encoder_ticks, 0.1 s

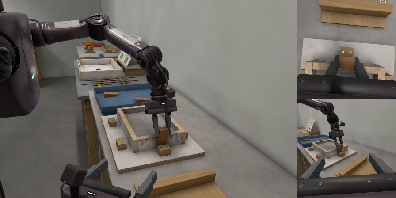R joints 22 112 -95 114 64 46 -105, 341 -376 180, 70 71 -7, 71 -69 11, 110. L joints 99 5 -115 71 -48 23 -105, 546 -92 81, 0 -35 -93, -100 0 0, 35. Torso joints 762. Base. Camera 259 -733 490, 31 88 -37, 95 -33 2
2298,3326,963,3349,2781,2573,858,110,3180,2100,737,2861,1496,2313,855,35,762,0,0,2048

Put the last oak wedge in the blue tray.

2298,3326,962,3349,2782,2573,858,110,3213,2107,753,2872,1473,2335,863,0,763,0,0,2048
